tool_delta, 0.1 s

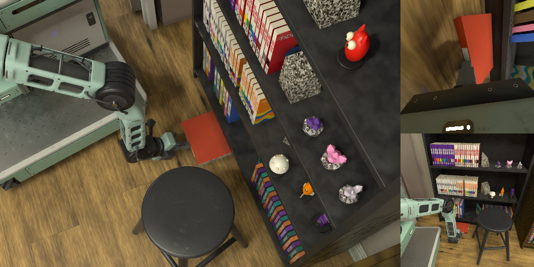R -44 1591 634, 73 62 29, 57 -79 23, 0. Camera 1610, 0 92 39, 100 0 0

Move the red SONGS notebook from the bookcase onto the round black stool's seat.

R500503504500500500500
